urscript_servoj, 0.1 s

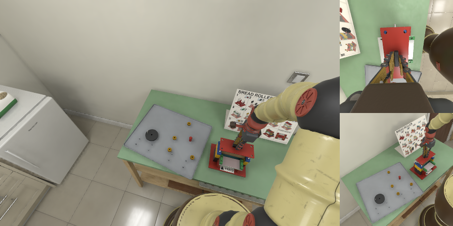R joints 29 -3 40 108 0 35 79, 407 -207 204, 0 1 -100, -95 32 1, 13. Torso joints 349. Base. Camera 50 184 974, 62 -4 -79, -6 -100 0
servoj([0.5066, -0.0462, 0.6938, 1.8833, 0.0071, 0.6146, 1.3861])
rq_move(229)
set_torso([0.349])
set_base([0.000, 0.000, 0.0000])

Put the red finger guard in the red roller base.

servoj([0.5070, -0.0409, 0.7004, 1.8841, 0.0090, 0.6006, 1.3869])
rq_move(255)
